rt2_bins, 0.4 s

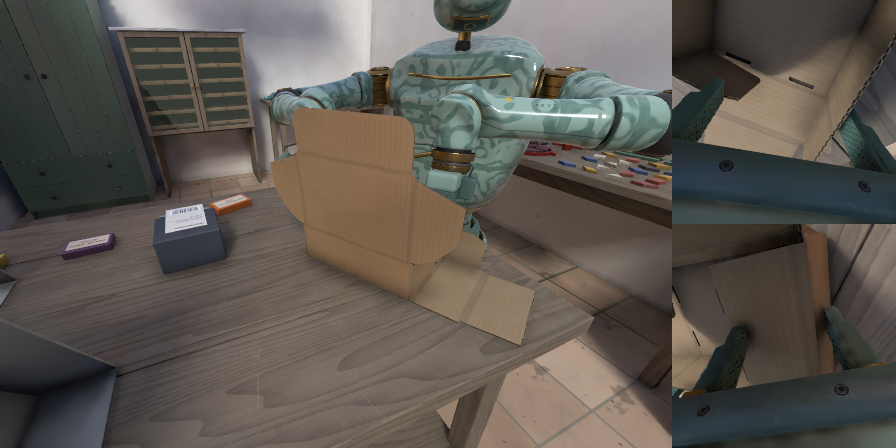R 601 -85 76, 10 32 -94, 1 -95 -32, 70. L 568 118 78, 17 1 -98, -98 -5 -17, 103. Base. Camera 1064 240 365, -72 -50 -48, -57 82 -1

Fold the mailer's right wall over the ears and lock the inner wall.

0 130 129 124 107 121 125 105 128 128 128 128 128 128 17 128 128 128
